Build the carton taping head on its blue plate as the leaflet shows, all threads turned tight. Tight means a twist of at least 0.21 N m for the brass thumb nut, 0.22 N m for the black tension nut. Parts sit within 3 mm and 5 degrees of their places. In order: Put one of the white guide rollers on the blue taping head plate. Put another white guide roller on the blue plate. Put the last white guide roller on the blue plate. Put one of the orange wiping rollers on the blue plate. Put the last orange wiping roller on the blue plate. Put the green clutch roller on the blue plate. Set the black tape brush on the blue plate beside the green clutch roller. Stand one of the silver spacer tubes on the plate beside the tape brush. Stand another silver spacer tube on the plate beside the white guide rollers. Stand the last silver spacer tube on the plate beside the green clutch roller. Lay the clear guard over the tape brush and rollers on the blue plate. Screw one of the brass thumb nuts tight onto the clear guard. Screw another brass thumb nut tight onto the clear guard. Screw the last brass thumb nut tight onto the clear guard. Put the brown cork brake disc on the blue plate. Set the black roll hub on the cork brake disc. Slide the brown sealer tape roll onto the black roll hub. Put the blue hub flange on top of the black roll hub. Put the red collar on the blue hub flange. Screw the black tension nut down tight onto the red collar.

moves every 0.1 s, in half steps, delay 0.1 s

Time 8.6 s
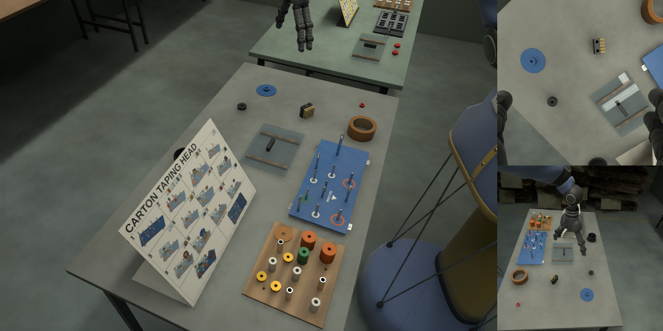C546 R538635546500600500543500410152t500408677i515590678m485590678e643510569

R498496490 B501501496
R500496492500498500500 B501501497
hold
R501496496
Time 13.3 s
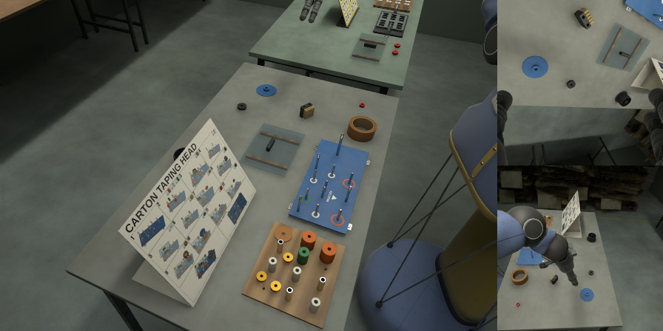C546 R554634577463585463495458409152t500408677i515590678m485590678e698560617

R502514491485508505500
R499516488484506503500
R497514484484506503500
R494516483484506503500
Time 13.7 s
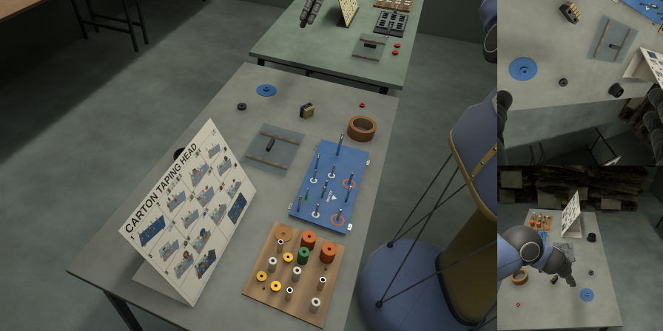C546 R554637575458579455491447415152t500408677i515590678m485590678e701575622

R493516479482504504500
R492516473482504504500
R489516468482502504500
R486514462482502502500e487580513
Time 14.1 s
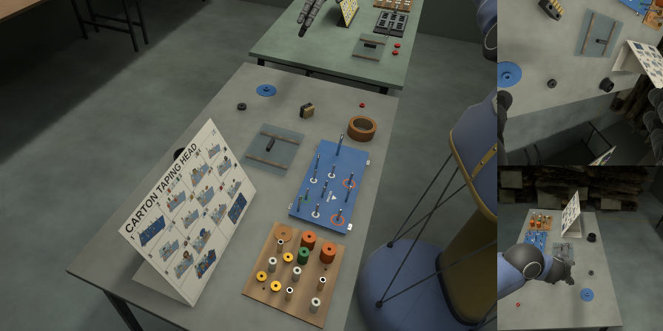C546 R551642570455571446491436423152t500408677i515590678m485590678e701591626

R483514459482500502500e482582512
R480512453482500502500e477578509
R477508450482498502500e473576506
R475506444484498503500e468574505
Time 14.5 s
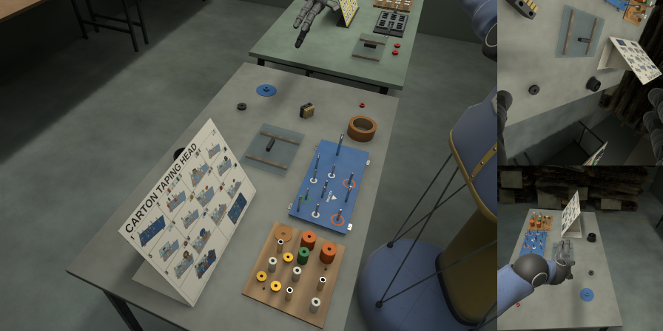C546 R547644560454562437492426433152t500408677i515590678m485590678e695610628

R474508438484496501500e463568500
R473500434484496501500
R470498421482494502500e450562497
R472500420484492501500e447562493
